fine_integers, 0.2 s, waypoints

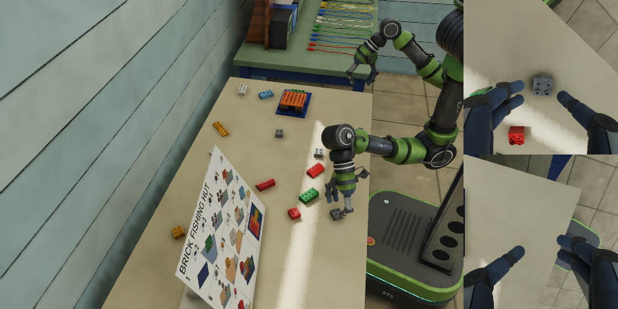R 401 -148 863, 0 0 -100, -81 -59 0, 45, tips 0 -31 145, 12 31 146, -12 31 146. L 253 471 789, 1 1 -100, -75 66 0, 46, tips 0 32 146, 12 -31 147, -12 -31 147. Base. Camera 88 1280 1724, 42 -61 -67, -84 -54 -4
40138,-14810,86286,27972,-14279,-16,4484,0,-3125,14503,1151,3077,14633,-1152,3060,14611,25288,47095,78914,-12877,28522,89,4566,0,3194,14588,1152,-3063,14702,-1151,-3101,14691,0,0,0

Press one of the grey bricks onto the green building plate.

40138,-14879,86286,28028,-14152,-17,4490,0,-3069,14453,1151,3013,14626,-1151,3016,14604,24905,47325,78714,-13044,28557,56,4551,0,3169,14612,1151,-3055,14707,-1151,-3093,14696,0,49,6
